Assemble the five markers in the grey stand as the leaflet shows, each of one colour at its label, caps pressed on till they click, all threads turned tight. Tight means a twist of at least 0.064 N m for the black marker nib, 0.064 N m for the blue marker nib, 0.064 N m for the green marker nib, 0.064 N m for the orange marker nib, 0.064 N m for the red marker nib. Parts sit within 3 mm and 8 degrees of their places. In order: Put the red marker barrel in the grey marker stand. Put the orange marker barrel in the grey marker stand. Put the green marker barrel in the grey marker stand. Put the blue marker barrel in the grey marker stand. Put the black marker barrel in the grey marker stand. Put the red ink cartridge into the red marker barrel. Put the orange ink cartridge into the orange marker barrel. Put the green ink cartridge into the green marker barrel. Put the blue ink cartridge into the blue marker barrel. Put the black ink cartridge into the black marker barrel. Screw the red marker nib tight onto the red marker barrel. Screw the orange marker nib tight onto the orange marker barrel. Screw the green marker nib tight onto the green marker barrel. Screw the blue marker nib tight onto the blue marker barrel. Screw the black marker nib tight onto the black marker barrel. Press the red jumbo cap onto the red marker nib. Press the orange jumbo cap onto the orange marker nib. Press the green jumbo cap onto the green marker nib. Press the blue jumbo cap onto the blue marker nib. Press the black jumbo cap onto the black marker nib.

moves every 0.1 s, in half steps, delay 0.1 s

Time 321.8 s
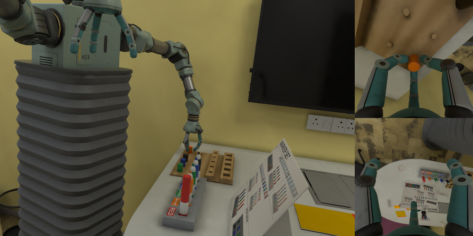C512 R448506448500600499554501584142t500418647i571541647m429541647e392469411 L526626639500600500441500419027t500522646i518489647m481489646e497505659

Lt500496500i496503500m504502500
Lt500496500i496503500m504502500
Lt500499500i498501500m501501500
Lt500490495i486508492m513508493
Lt500480489i474514482m525515483
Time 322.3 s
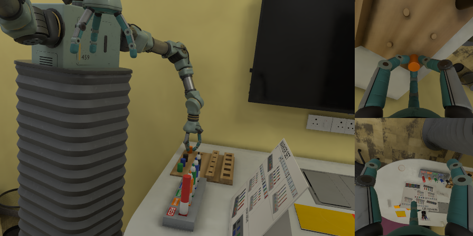C512 R448506448500600499554501584142t500418647i571541647m429541647e392469411 L526626639500600500441500419021t500519647i516491647m483490647e497505659

Lt500474484i468518474m532519475
Lm531518476
Li470517476
Li470517477
Lt500476486
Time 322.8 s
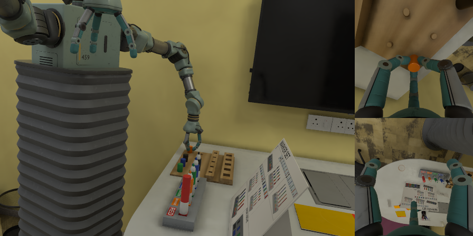C512 R448506448500600499554501584142t500418647i571541647m429541647e392469411 L526626639500600500441500419018t500517645i514492646m485491646e497505659

hold
L498492499
L498474499
L499448498
L497418489
L495402476
L493404444
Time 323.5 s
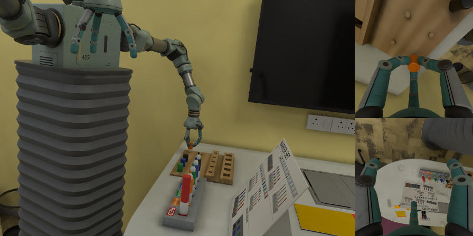C512 R448506448500600499554501584142t500418647i571541647m429541647e392469411 L526616638500600500441500419018t500517645i514492646m485491646e490499665

L492420414
L491442389
L492460379
L491472374
L491474374
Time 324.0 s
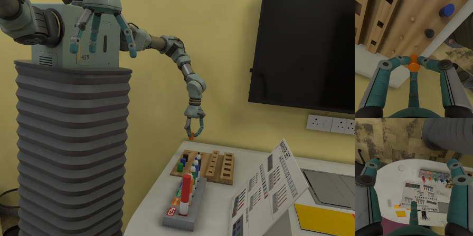C512 R448506448500600499554501584142t500418647i571541647m429541647e392469411 L524601617500600500441500419018t500517645i514492646m485491646e494499662

L489476374
L489476374e573518428
L489476374
L491476374
L489476374
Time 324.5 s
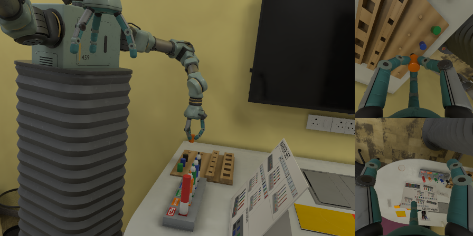C512 R448506448500600499554501584142t500418647i571541647m429541647e392469411 L522596588500600500441500419018t500517645i514492646m485491646e510504646

L489476374
L489476374
L491476374
L489478374
L491476374
